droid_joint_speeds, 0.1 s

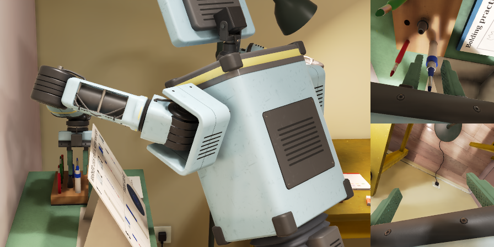R joints 113 74 -78 104 91 -99 30, 461 -440 175, -1 0 -100, 0 100 0, 110. L joints 135 35 -122 98 -74 82 11, 488 239 99, -18 17 -97, -69 -72 0, 32. Torso joints 406. Base. Camera -867 1301 762, 63 -72 -29, -75 -66 3

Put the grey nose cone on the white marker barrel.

[0.02, 0.00, 0.01, 0.01, 0.01, -0.02, 0.00, 0.00, 0.06, -0.13, 0.08, 0.05, -0.25, -0.07, -1.05, 0.71, -0.008, 0.000, 0.000, 0.00]
